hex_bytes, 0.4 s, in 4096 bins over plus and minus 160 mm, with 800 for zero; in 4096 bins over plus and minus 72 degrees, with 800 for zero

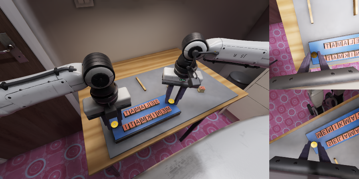R 170 402 303, 0 100 0, -98 0 19, 31. L -79 401 190, -1 100 0, 92 0 38, 32. Base. Head -25 47. Camera 462, 0 73 68, 100 0 0

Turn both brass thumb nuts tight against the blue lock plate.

7F78007FB7FD7FF299C197FD8048067FA7FA29CC0E800800800800800
